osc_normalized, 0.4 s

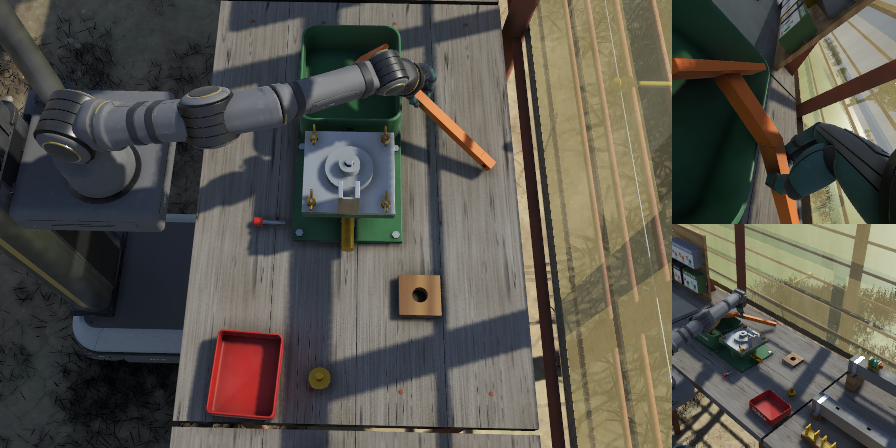R 683 173 97, 19 -11 -98, 53 85 0, 14, tips 13 26 104, 17 53 105, 4 52 105. Base. Camera 531 -585 1224, -1 39 -92, 100 2 0

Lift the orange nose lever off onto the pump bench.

[0.000, 0.001, -0.013, 0.000, 0.000, 0.000, 0.61, 0.014, -0.121, 0.043, 0.000, 0.086, 0.030, 0.001, 0.045, 0.020, 0.000, 0.000, 0.000]
